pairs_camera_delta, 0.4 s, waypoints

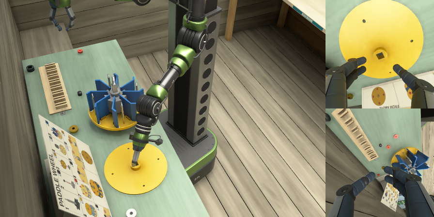R -438 -360 1582, 3 90 44, 100 -2 -2, 19, tips 0 -18 146, 12 18 147, -12 18 147. L -108 189 1431, -21 66 72, -14 71 -69, 60, tips 0 39 145, 12 -38 147, -12 -38 147. Base. Camera 1230, -1 -70 -71

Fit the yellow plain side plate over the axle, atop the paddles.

R: position x=-38 y=-49 z=+0 rotation rx=-0.3 ry=+5.8 rz=+8.2 grip=-1 thumb thumb_x=+0 thumb_y=+0 thumb_z=+0 index index_x=+0 index_y=+0 index_z=+0 middle middle_x=+0 middle_y=+0 middle_z=+0 | L: position x=+0 y=+15 z=+12 rotation rx=-0.4 ry=+0.5 rz=+0.0 grip=+1 thumb thumb_x=+0 thumb_y=+0 thumb_z=+0 index index_x=+0 index_y=+0 index_z=+0 middle middle_x=+0 middle_y=+0 middle_z=+0 | base forward=+0 left=+0 turn_left=+0.0
